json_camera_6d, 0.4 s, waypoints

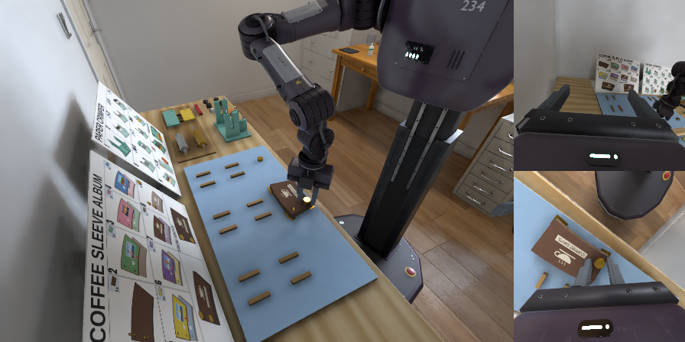R 143 78 715, 3 76 64, 91 24 -33, 29. L 375 101 329, -98 18 -6, -17 -73 66, 110. Base. Camera 571, -3 -77 -64
{"right": {"position": [0.143, 0.078, 0.715], "rotation": [0.403, -0.601, 0.690, 0.914, 0.237, -0.328], "gripper": 0.029}, "left": {"position": [0.375, 0.101, 0.329], "rotation": [-0.079, -0.659, -0.748, -0.173, -0.730, 0.661], "gripper": 0.110}, "base": [0.000, 0.000, 0.000]}

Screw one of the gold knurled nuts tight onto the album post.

{"right": {"position": [0.143, 0.078, 0.714], "rotation": [-0.395, -0.585, 0.708, 0.918, -0.278, 0.283], "gripper": 0.029}, "left": {"position": [0.375, 0.101, 0.329], "rotation": [-0.078, -0.658, -0.749, -0.173, -0.731, 0.661], "gripper": 0.110}, "base": [0.000, 0.000, 0.000]}
